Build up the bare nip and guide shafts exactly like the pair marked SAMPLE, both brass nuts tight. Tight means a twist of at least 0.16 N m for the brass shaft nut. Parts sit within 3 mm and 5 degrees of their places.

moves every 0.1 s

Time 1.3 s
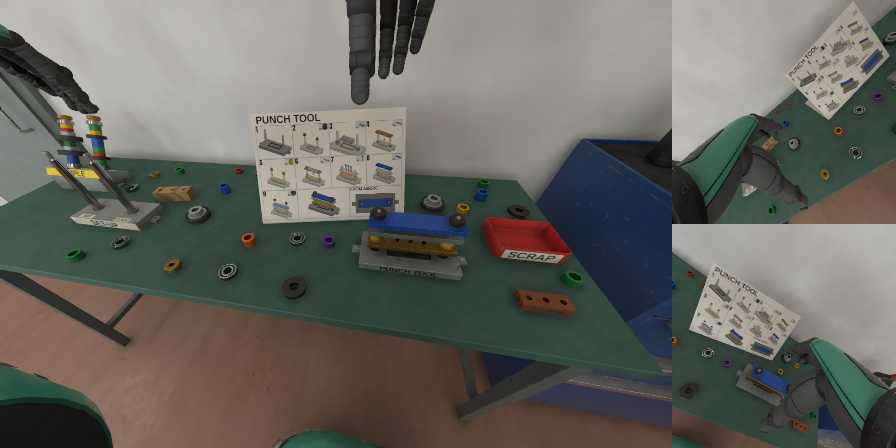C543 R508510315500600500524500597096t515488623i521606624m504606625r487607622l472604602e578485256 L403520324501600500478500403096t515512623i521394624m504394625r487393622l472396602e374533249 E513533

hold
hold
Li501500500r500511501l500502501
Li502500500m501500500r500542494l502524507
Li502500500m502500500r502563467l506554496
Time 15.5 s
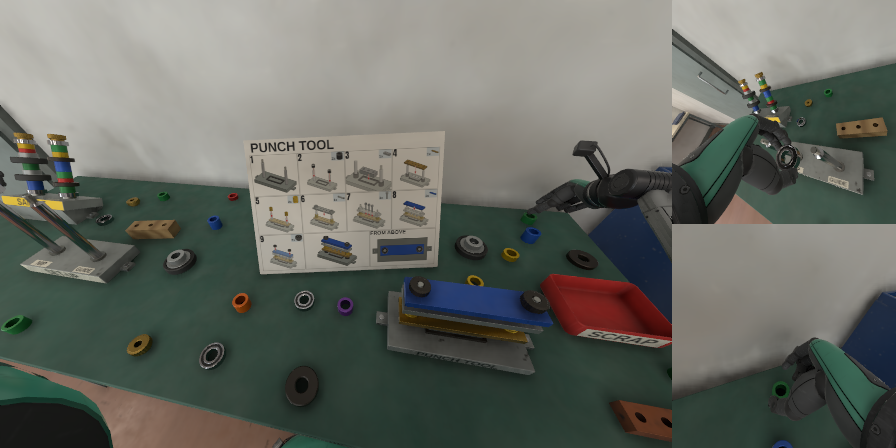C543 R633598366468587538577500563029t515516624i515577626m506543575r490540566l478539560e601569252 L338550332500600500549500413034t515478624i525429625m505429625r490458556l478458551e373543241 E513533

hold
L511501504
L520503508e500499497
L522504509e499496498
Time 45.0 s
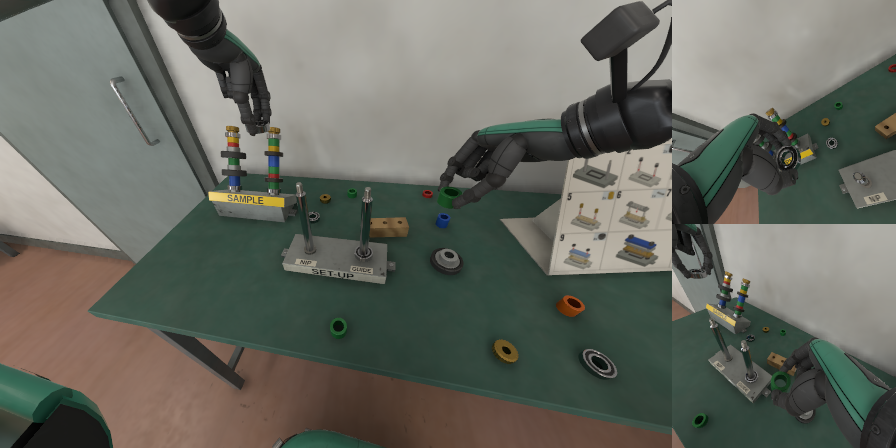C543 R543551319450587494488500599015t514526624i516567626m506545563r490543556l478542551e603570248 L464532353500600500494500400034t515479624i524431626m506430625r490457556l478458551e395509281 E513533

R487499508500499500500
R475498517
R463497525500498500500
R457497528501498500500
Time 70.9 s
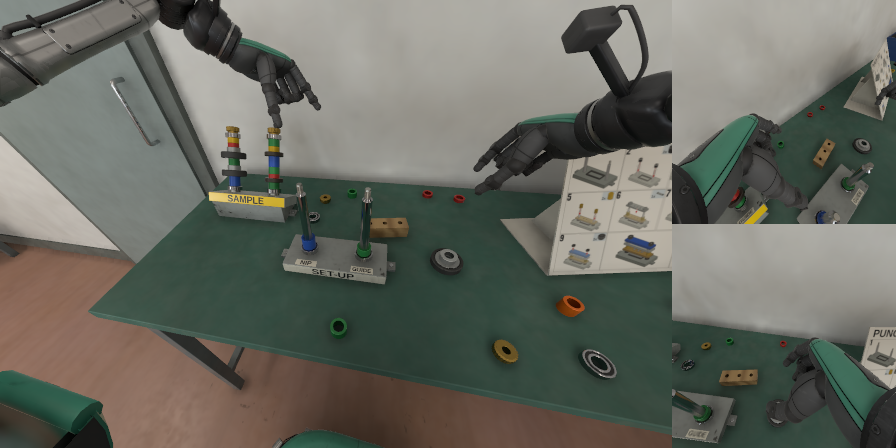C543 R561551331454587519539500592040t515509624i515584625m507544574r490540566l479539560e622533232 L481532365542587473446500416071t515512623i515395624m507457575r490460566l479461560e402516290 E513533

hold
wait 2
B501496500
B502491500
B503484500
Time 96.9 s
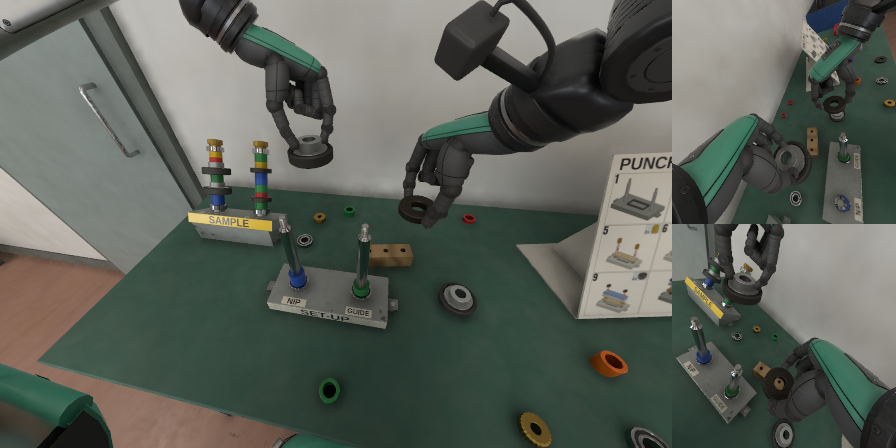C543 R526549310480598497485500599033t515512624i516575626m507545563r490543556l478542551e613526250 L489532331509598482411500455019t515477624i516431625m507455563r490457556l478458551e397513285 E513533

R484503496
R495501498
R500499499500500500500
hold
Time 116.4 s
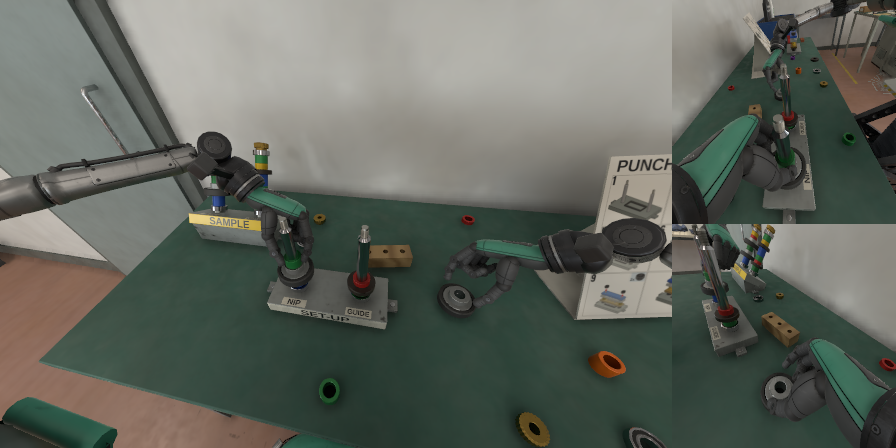C543 R559598307456586475451500587033t515513624i515580625m507544574r490540565l479539559e625543222 L477581314508586450401500485014t516474624i515433625m507455564r490457556l478459551e388533280 E513533

R501506500t500505500i500495500 Lt500497500i500502500
R501512501i500495500 L500499503t500501500i500499500
R501514501t500504500i500495500 L498496513t500501500i500498500
R500511500t500504500i500495500 L496493525t500502500i500498500
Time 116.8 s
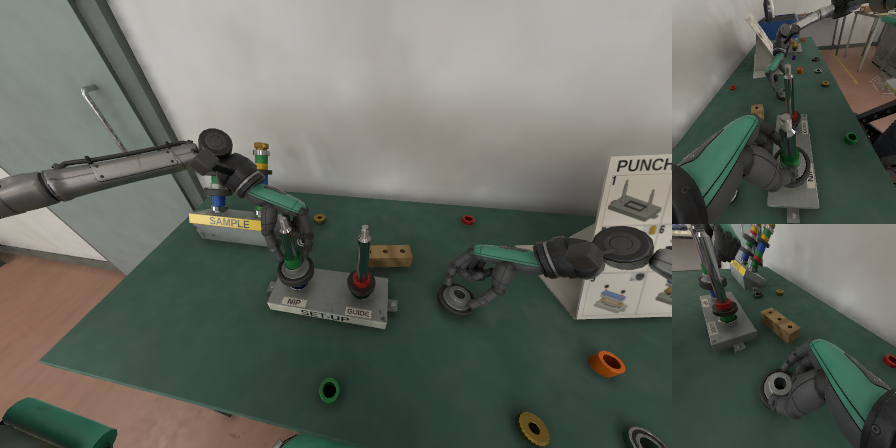C543 R559602307456586475451500587025t516519624i515573625m507544574r490540565l479539559e624544222 L476580318508586450401500484017t516476625i515431625m507455564r490457556l478459551e389532281 E513533

R500506500t500504500i500495500 L491489536500497500500t499502500i500498500
R500502500501500500500t500504500i500495500 L487487542500493500500t499507500i500493500m500501504r500502503l500501501
Rt499500500i500495500 L483486544501490500500t499508500i500493500m500500506r500501503l501502505
Rt499503499i500497499 L481486544501488500500t500506500m500500506r500502507e507494507
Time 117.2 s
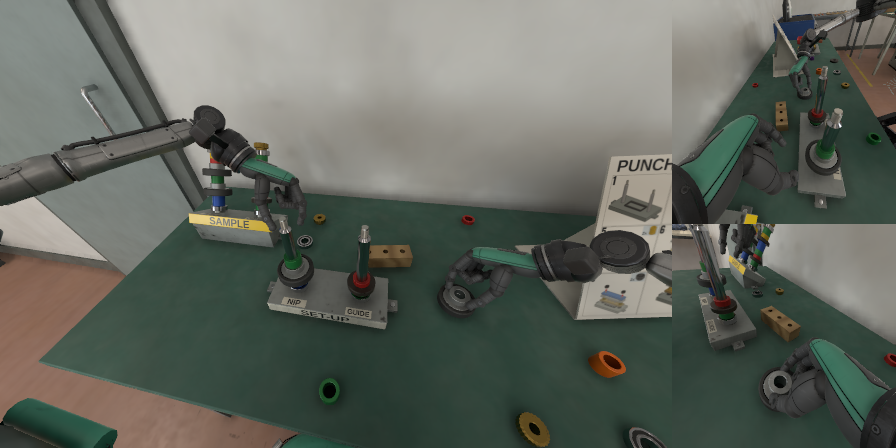C543 R559603307456587476451500587021t515520625i515570626m507544574r490540565l479539559e624545222 L471574335513587452403500474027t515482625i515424625m507456568r490458559l478460554e393532286 E513533

R500500500t500510498i501491498m500500498r500500499l500501499 L480486544500486500500m500500506e508493508
Rt501517496i502485496m500500497r500500497l501500497 L481487542500486500500r500500503l500500502
Rt501518496i502484496m500500497l501500497 L485489534501489500500m500501503r500500502l500500502
R500497500i502483495m500500497r500500497l501501497 L489493524501492500500r500500502
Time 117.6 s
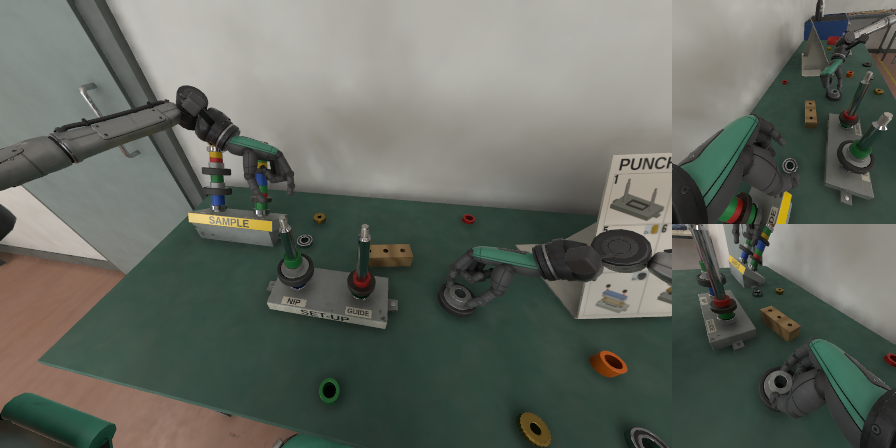C543 R559603307456587476451500587019t515522624i515569625m507544571r491540563l479539556e624544222 L464569351522587455410500457029t515484625i515423625m507457573r490459564l478461557e397529288 E513533

R498486501m500500497r500500497l501500497 L494496513l501500502
R493472503m500500497l500500498 Lr500500502
R481465509500501500500t502518496m500500497r499500497l500500498 Lr500501501
R469464514500502500500e496491521 Ll500500501
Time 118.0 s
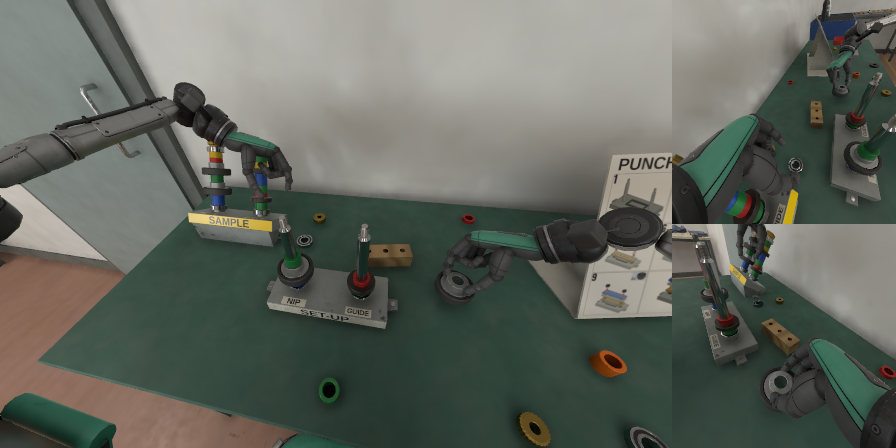C543 R554592309456587476452500588019t515522624i515568625m507544567r490540559l479540554e624543224 L463569354523587455411500455029t515484625i515423625m507457574r490460566l479461559e397529289 E513533

R462464518500503500500i503484496m500500497r500501497l500501498
R460465519500503500500
R458467518
R457468517500500500500t502517496m500501498r499501499l500501499
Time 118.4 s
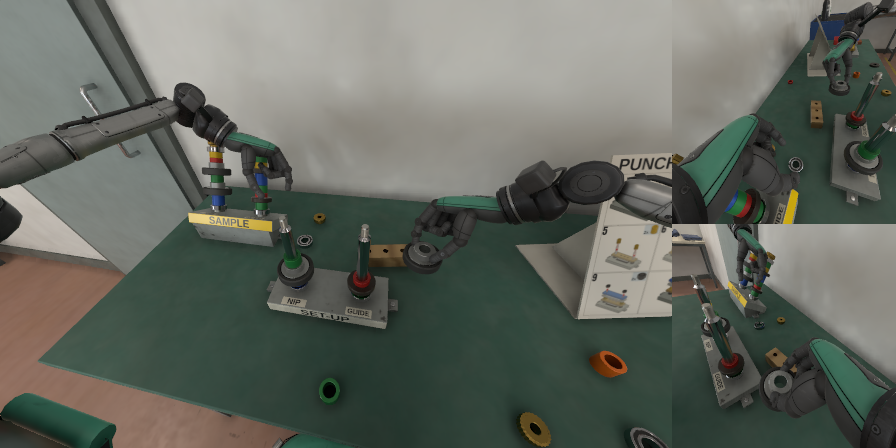C543 R537578317455587477455500589019t515523624i516569625m507544564r491541557l479540552e620539236 L463569353522587455411500455029t515484625i515423625m507457574r490460566l478461560e398529289 E513533

R455469516500496500500e481488539
R454470515500493500500e477487540
R453471511500491500500i502483495r500502499l500501499e474488538
R453471508500492500500e472489535
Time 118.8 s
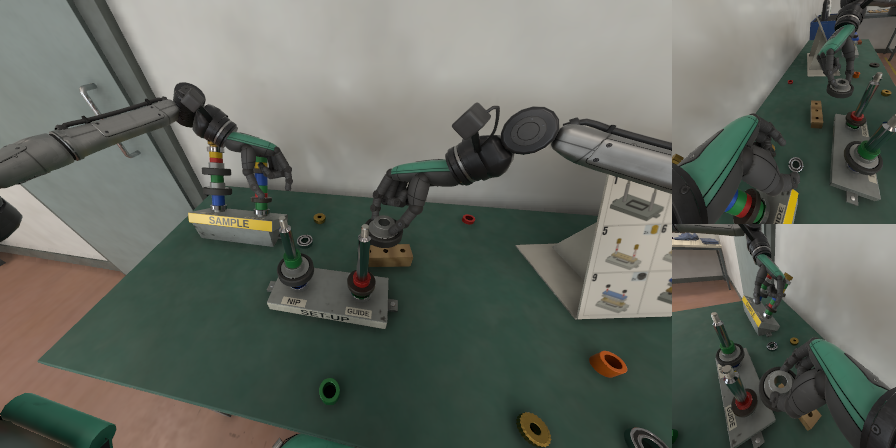C543 R520567322458587473447501585019t515523624i516569625m507545563r490542556l478542551e611534253 L463569353522587455410500455029t515484625i515423625m507457574r490460566l478461560e398529289 E513533

R453469505501493500500e471487532
R453468502501494500500e471485528
R454467501500496501500e470483525
R456467499500496501500e470482521
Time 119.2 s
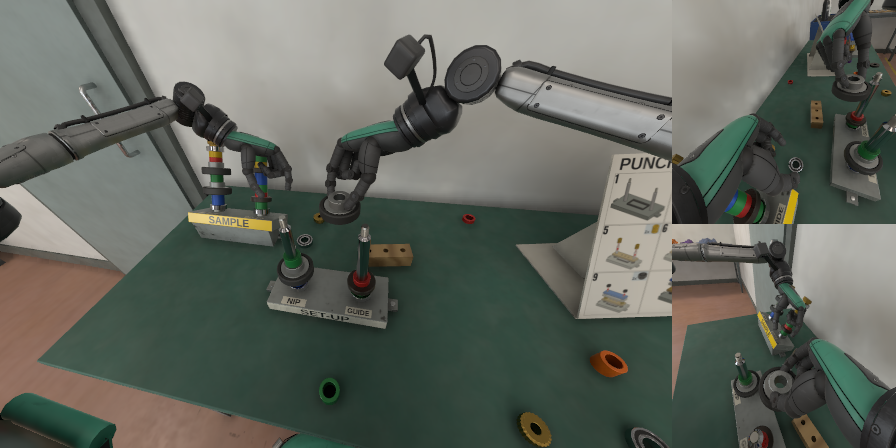C543 R498552324460586469439500580019t515522624i515569625m507545563r490543556l478542550e598528266 L463568353523587455411500455029t515484625i515423625m507457574r490460566l478461560e398529289 E513533

R464473498
R473480498501498500500
R486489499
hold
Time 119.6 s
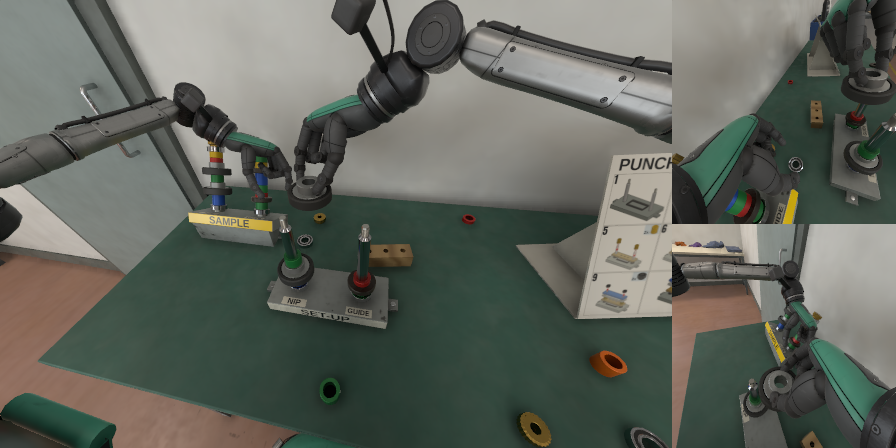C543 R488546324461587469437500578019t515522624i515569625m507545563r490543556l478542550e590523271 L463569353523587455411500455029t515484625i515423625m507457574r490460566l478461560e398529289 E513533

R501499500
hold
hold
hold
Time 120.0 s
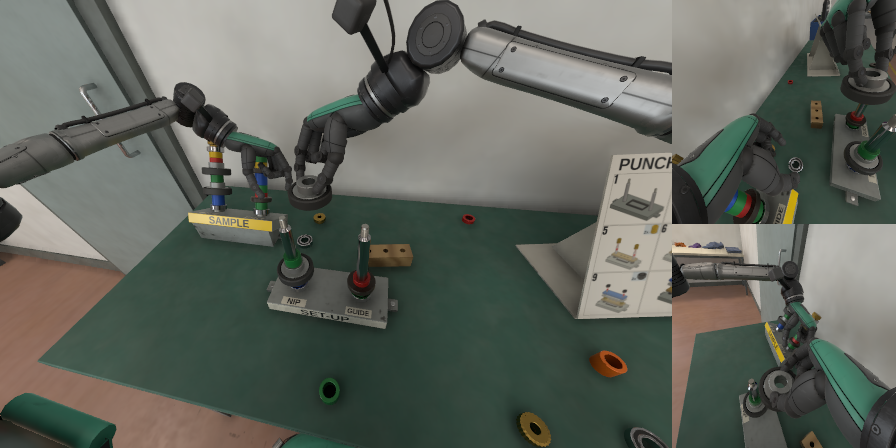C543 R488546324461587469437500578019t515522624i515569625m507545563r490543556l478542550e590523271 L463569353523587455411500455029t515484625i515423625m507457574r490460566l478461560e398529289 E513533

R489500491
R479502482
R475503479500499500500
R478504482
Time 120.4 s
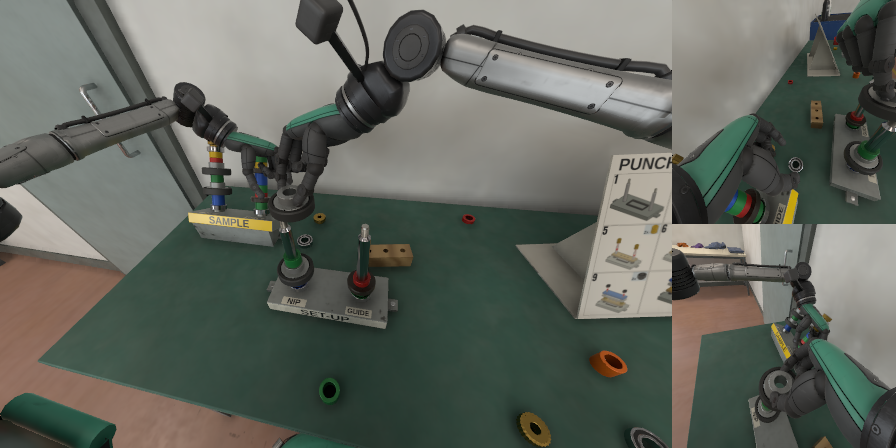C543 R480547317461587469437500578019t516522624i515569625m507545563r490543556l478542550e588522272 L463569353523587456411500455029t515484625i515423625m507457574r490460566l478461560e398529289 E513533

R485507488
R493511494e498499501
R498515497
R500517499
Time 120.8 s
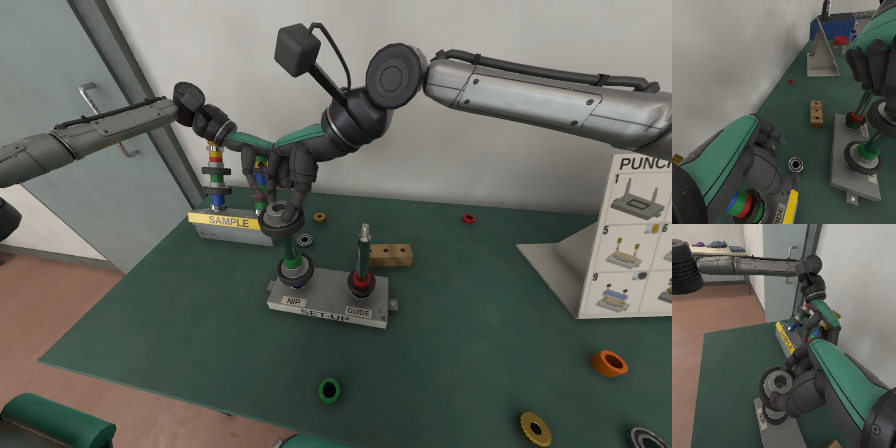C543 R477552315461587469437500577019t516522624i515569625m507545563r490543556l478542550e587522272 L463568353523587455411500455029t515484625i515423625m507457574r490460566l478461560e398529289 E513533

R500519500
R500523500
R500531500
R500537500e503515500
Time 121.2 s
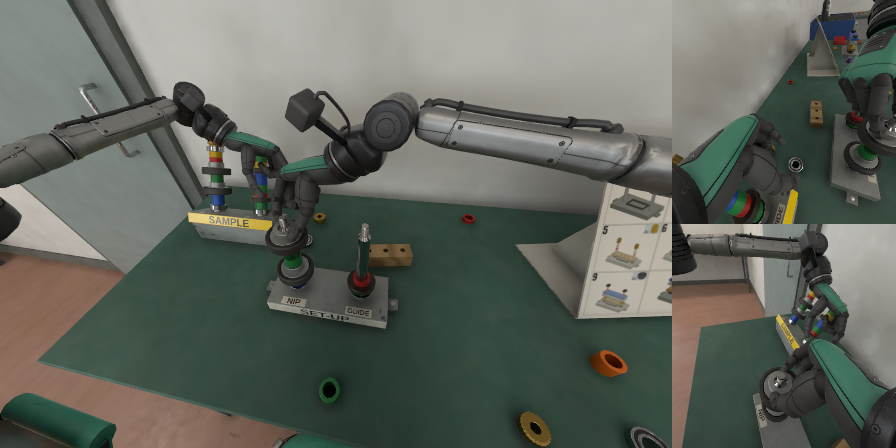C543 R477564315461587469437500577019t516522624i515568625m507545563r490543556l478542550e587527273 L463568353523587456411500455029t515484625i515423625m507457574r490460566l478461560e397529289 E513533

R500531500e501511500
R500520500
R500508500
hold
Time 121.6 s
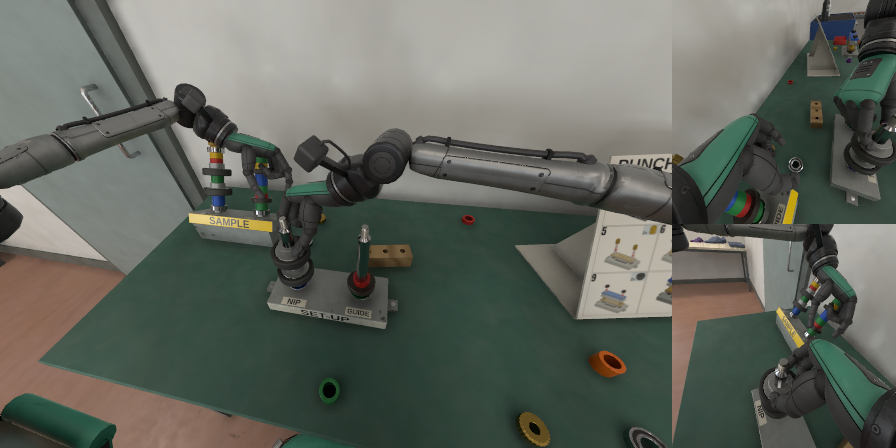C543 R477571315461587469437499577019t516522624i515568625m507545563r490543556l478542550e588532273 L463569354523587456411500455029t515484625i515423625m507457574r490460566l478461560e398529289 E513533

R500501500
hold
Rt501514497i501488497
R500501500t500505499i500496499 L500499500
R502500502t500499500i500501500
R512497510t500499500
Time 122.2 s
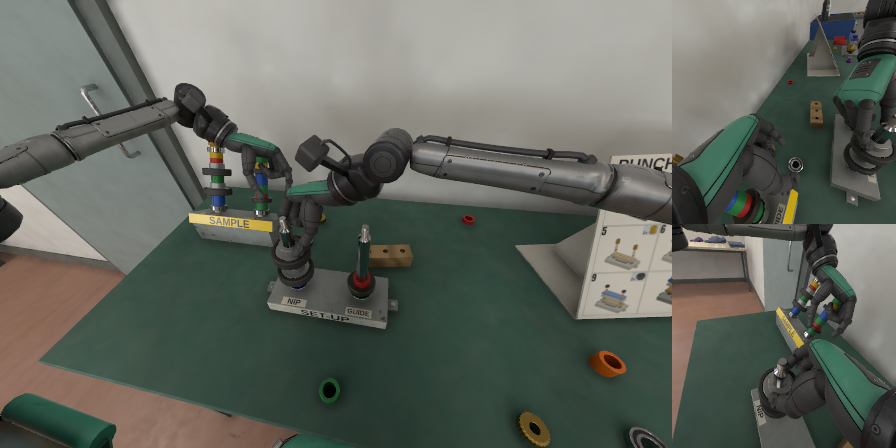C543 R478571316461587469437500577022t517520624i515570625m507545563r490543556l478542550e588532273 L463569354523587456411500455029t515484625i515423625m507457574r490460566l478461560e398529289 E513533

R524492518499501500500t499498500i500502500
R538488520500506500500t499498500i500502500
R548487518500510500500t499493500i500509500m500499505r500498504l500498504e529494481
R553485515500513500500t499490500i500513500m500499506r500499503l501497504e531491477
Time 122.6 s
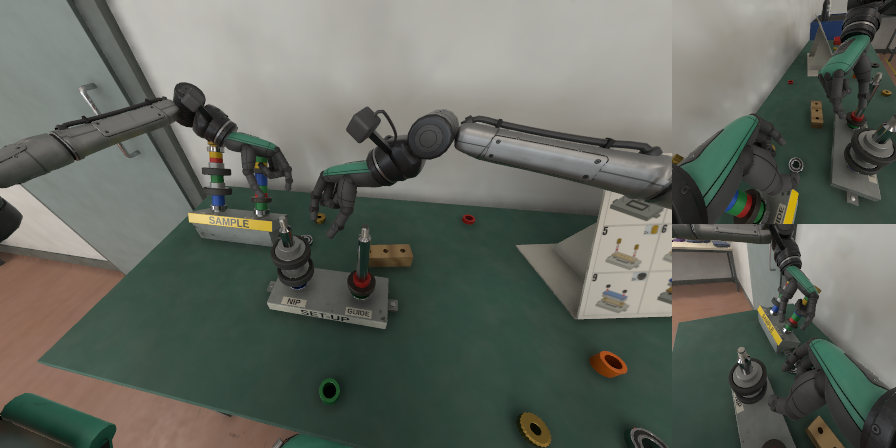C543 R492567323459587472443500582026t516518624i515573625m507544564r490543557l478541551e596531268 L463569353523587455411500455029t515484625i515423625m507457574r490460566l478461560e398529289 E513533

R555486511500514500500m499500506r500498507l500499504e532492473
R555486507500515500500m499500506r500499504l500500502e531492470
R555488503500515499500m500500505r500500504l500500502e530493467
R555487497500514499500r500500502e529495464
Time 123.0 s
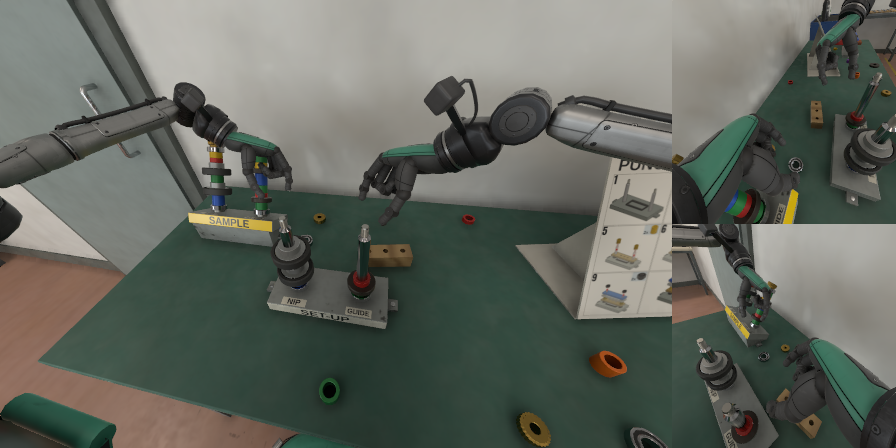C543 R518561327453587483464500593039t515509624i515584625m506544573r490541563l478540556e609528255 L463569353523587456411500455029t515484625i515423625m507457574r490460566l478461560e398529289 E513533

R555487491500512500500m500500502r500500502l501500502e527497461
R554487487499511500500r500500502
R553485485499510500500r500500502l500500502
R553487483499508499500r500499501
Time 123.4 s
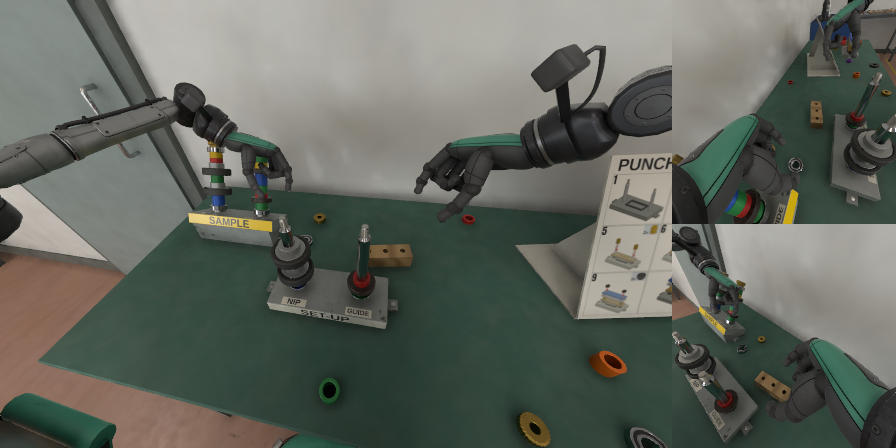C543 R541555321451586490480500598039t515509624i515584625m506544574r490541566l478540558e620528238 L463569354523587455411500455029t515484625i515423625m507457574r490460566l478461560e398529289 E513533

R551487483500507499500
R542489485500506500500l501500501
R531492489500504500500
R517495494
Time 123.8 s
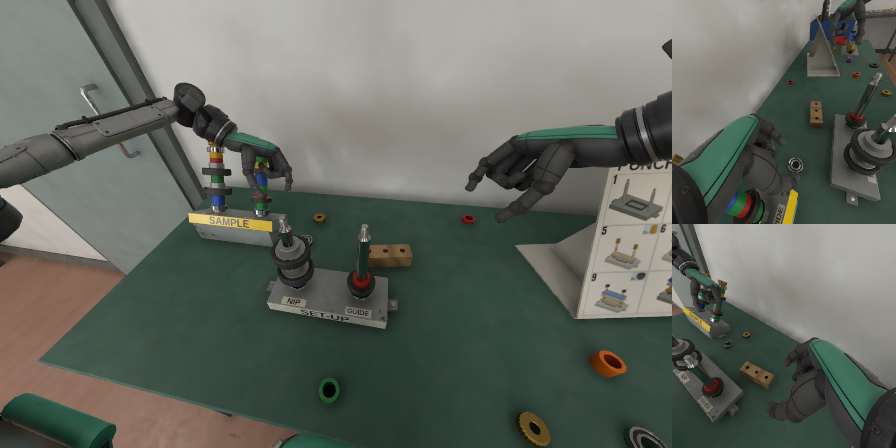C543 R557551316450587494488500599039t515509624i515584625m506544574r490540566l479540559e625529223 L463569354523587456411500455029t515484625i515423625m507457574r490460566l478461560e398529289 E513533

Rl500499501
R500499500499500500500
hold
hold
hold
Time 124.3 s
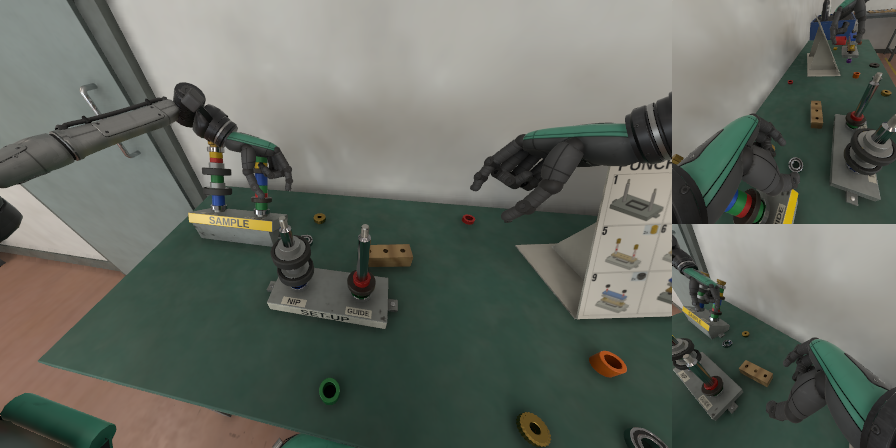C543 R558551316450586494488500599039t515509624i515584625m506544574r490540566l479539560e625529222 L463569353523587456411500455029t515484625i515423625m507457574r490460566l478461560e398529289 E513533

B500496500
B500488500
B501479500
R504501499 B502471500
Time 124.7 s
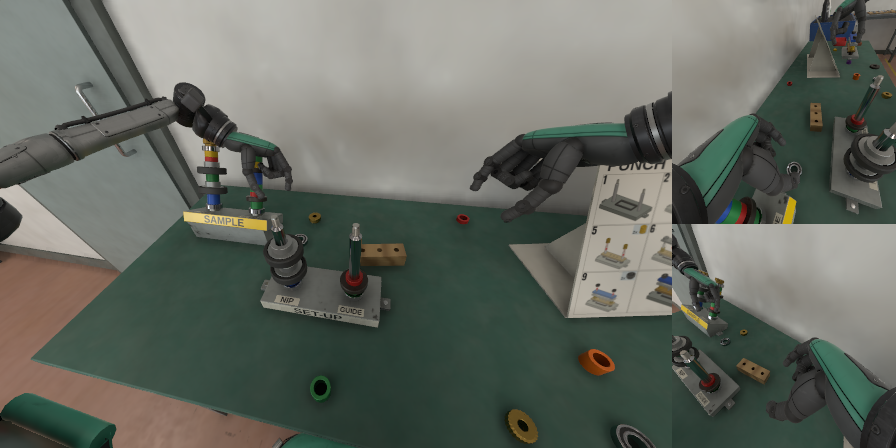C543 R558551316451587494488501599039t515509624i515584625m506544574r490540566l479539560e624529222 L463569353523587455411501455029t515484625i515423625m507457574r490460566l478461560e397529289 E513533

B502463500
B502456500
B502450500
B502445500
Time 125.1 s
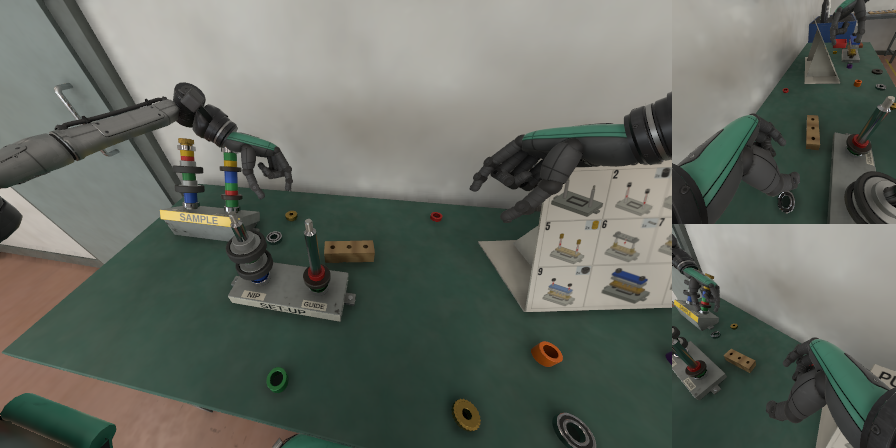C543 R558551316450587494488501599039t515509624i515584625m506544574r490540566l479539560e622529222 L463569353523587455411501455029t515484625i515423625m507457574r490460566l478461560e395529290 E513533

B502440500
B503436500
B503433499
B503432499
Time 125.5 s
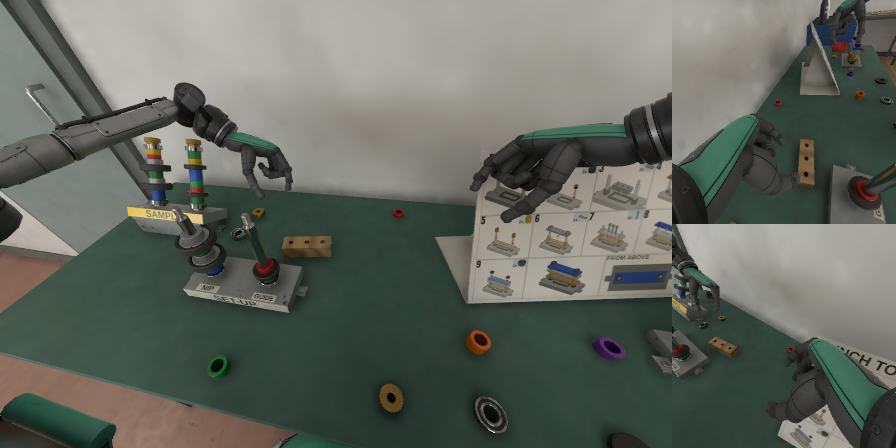C543 R557551316450587494488500599039t515509624i515584625m506544574r490540566l479539560e625529222 L463569353523587456411500455029t515484625i515423625m507457574r490460566l478461560e398529289 E513533

B503432500
B503432500
B502434500
B502437500
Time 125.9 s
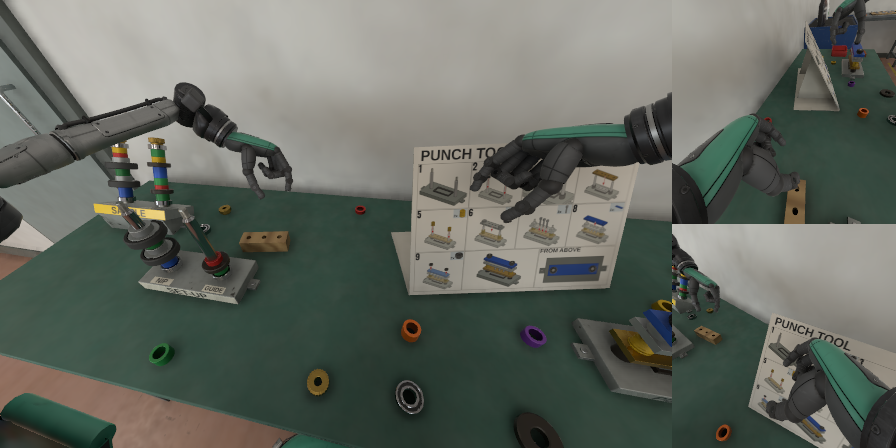C543 R557551316450586494488500599039t515509624i515584625m506544574r490540566l479539560e621529222 L463569353522587455410500455029t515484625i515423625m507457574r490460566l478461560e394529290 E513533

B503441500
B503445500
B502451500
B501458500
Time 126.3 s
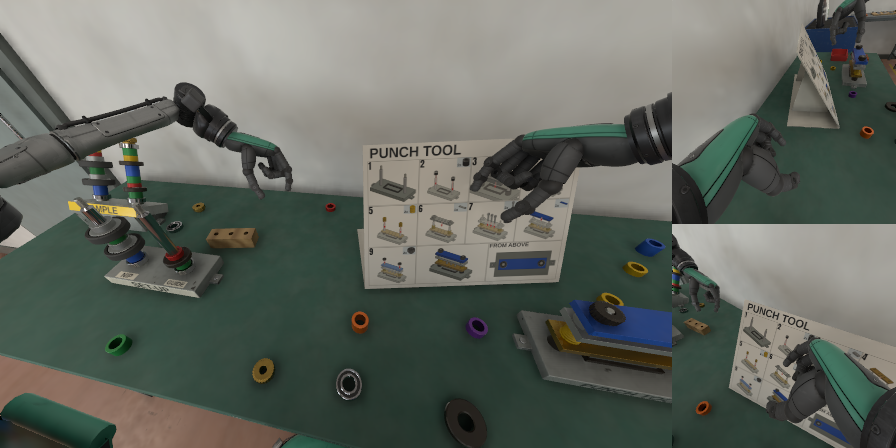C543 R557551316450586494488500599039t515509624i515584625m506544574r490540566l479539560e624529222 L463569353522587455410500455029t515484625i515423625m507457574r490460566l478461560e397529289 E513533

B501466500
B501473500
B501481500
B501490500
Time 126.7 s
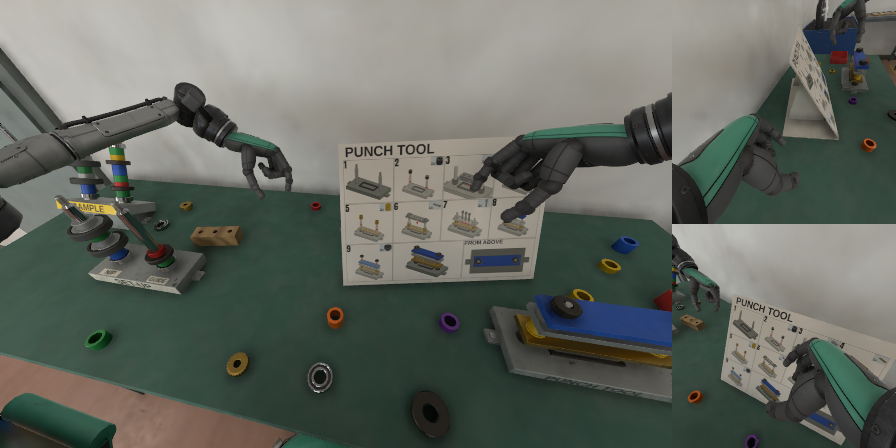C543 R557551316450586494488500599039t515509624i515584625m506544574r490540566l479539560e624529222 L463569354522587456410500455029t515484625i515423625m507457574r490460566l478461560e396529290 E513533

hold
hold
hold
hold
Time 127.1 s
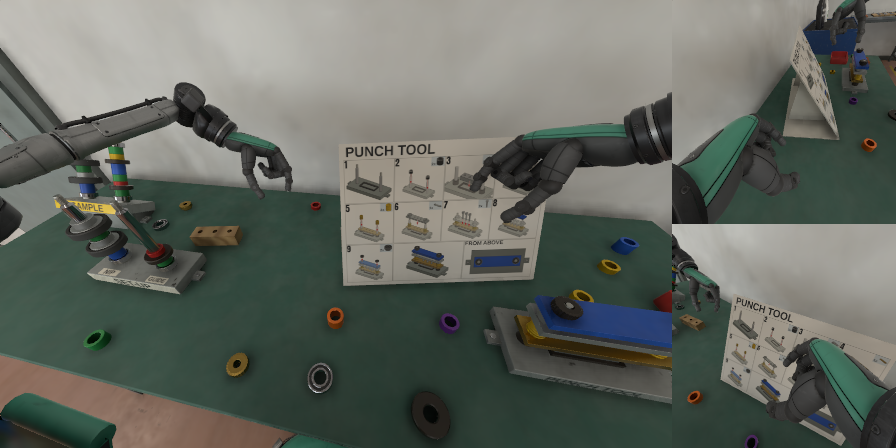C543 R558551316450587494488501599039t515509624i515584625m506544574r490540566l479539560e625529222 L463569353523587455411500455029t515484625i515423625m507457574r490460566l478461560e398529289 E513533

hold
R514506501500502500500t500503500i500496500 L505506508500495500500
R527512502500504500500t500505500i500494500 L507513518500489500500
R540518504500506500500 L510518524500485500500
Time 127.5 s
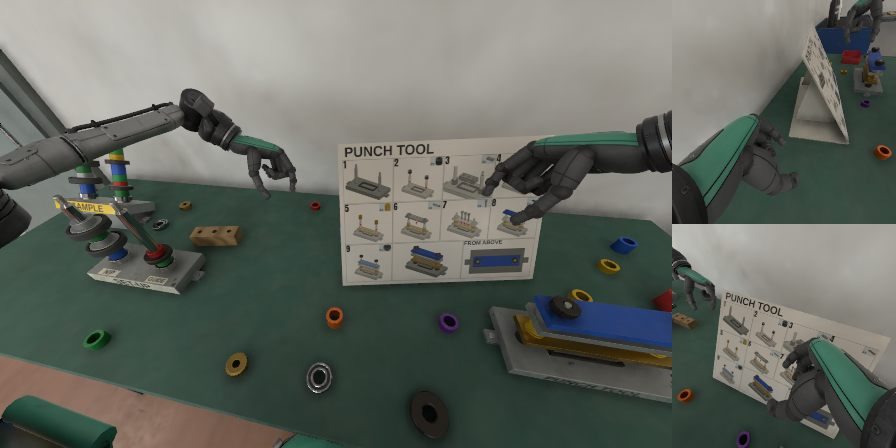C543 R565555316450587495492500600034t515512624i515579625m506544574r490540566l479539560e625530219 L465572358527587458415500447029t515484625i515423625m507457574r490460566l478461560e399530290 E513533

R547522504500507500500t500504500 L512520526500484500500
R551523504500507500500t500501500i500498500 L513521527500483500500
R551523504500508500500t500506500i501493500m500500499r500500499l500501498 L513521528500482500500
R550523505500508500500t500499500i500500501m500499500r500501500l500500499 L513521528501482500500e511502509
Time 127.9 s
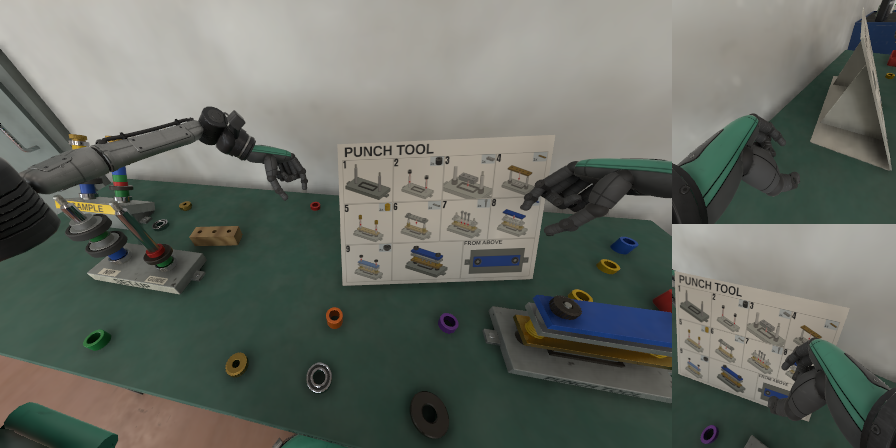C543 R583563318450586500501501600029t515515624i515576625m506544574r490540566l479539560e626533212 L470580369535586464429500430029t515484625i515423625m507457574r490460566l478461560e402533293 E513533

R550524504500507500500t500507499i500495499m500500499r500500499 L512522528501483500500
R550523504501507500500t499499500i499503500m500500501r500500501 L512521528501483500500
R550523504501508499500t500499500 L513522528500482501500
R550523505500508499500 L513523527500482501500
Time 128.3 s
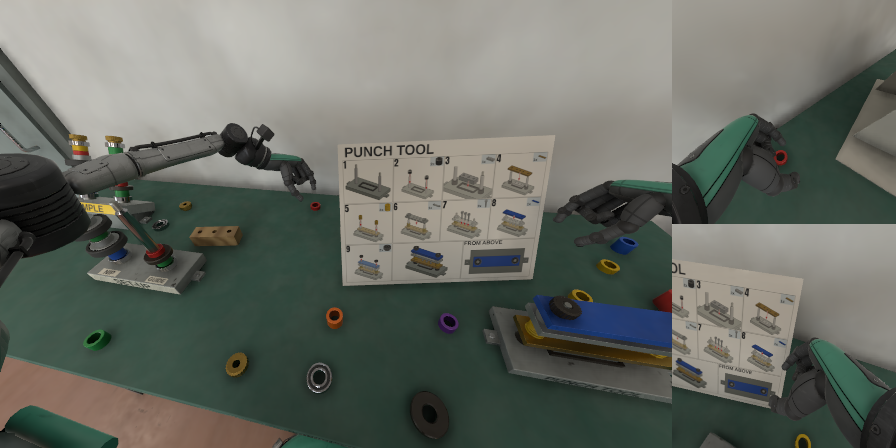C543 R604573320450586506512500599027t515517624i515576625m506544574r490540566l478539559e626535208 L476589381543586474448500415029t515484625i515423625m507457574r490460566l478461560e409535297 E513533

R550523505500508500500t500499500 L512525525501483500500
R550523505500508500500 L509524519501488500500
R550523504500508499500 L505521511500493500500
R550523504500507499500e500501513 L502513505
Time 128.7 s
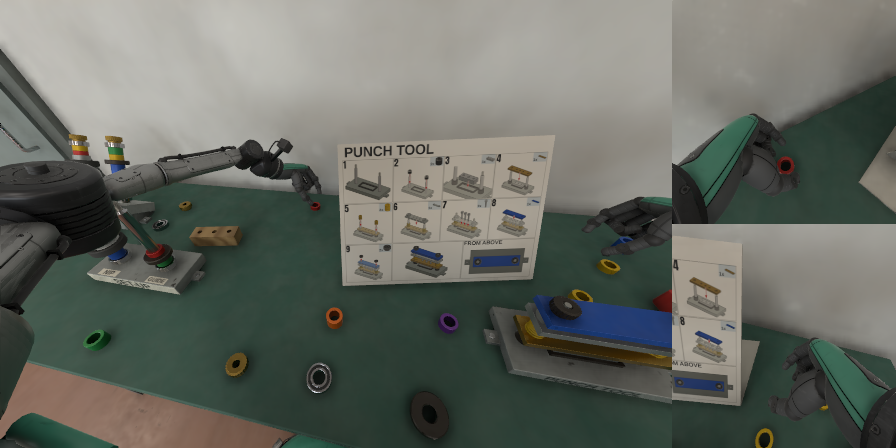C543 R626583322451586511523500597029t515516624i515577625m506544575r490540566l478539559e626537211 L480599389546587481463499407029t515484625i515423625m507457574r490460566l478461560e415539300 E513533

R549523504500507500500e499503516
R550522505501508500500e498506518
R546525504500508499500
R534525503500506499500
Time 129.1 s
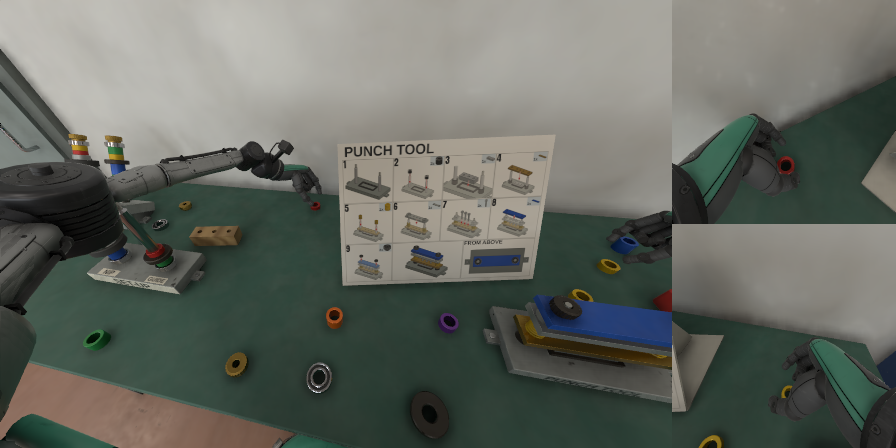C543 R646593324452586516533500594029t515516624i515577625m506544575r490540566l478539559e625539218 L480600389547587482464500407029t515484625i515423625m507457574r490460566l478461560e415539300 E513533

R520524501
R508515500
R502505500
hold
